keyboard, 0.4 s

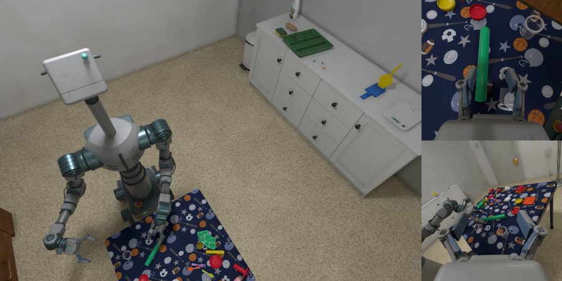R -581 1378 272, 98 7 -19, -20 43 -88, 96. L -314 1554 365, -29 74 -61, -90 0 43, 60. Base. Camera 1608, 1 82 57, 100 -1 0

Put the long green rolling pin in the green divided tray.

L> d7 f11 s28 e1 x7
